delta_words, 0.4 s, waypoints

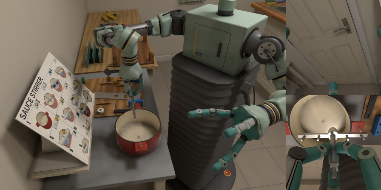R -65 541 702, -1 100 1, 38 0 92, 5, tips 0 -11 145, 9 5 146, -9 6 146. L 151 394 329, -92 7 -38, -39 -7 92, 142, tips 0 82 147, 71 -41 147, -71 -41 147. Base. Camera 788, -2 62 79, 100 3 0

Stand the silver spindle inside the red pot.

R right 19 down 56 near 40 ccw 1 open 11t500520487i473485479m526485479 L right 1 tipaway 0 B500500500
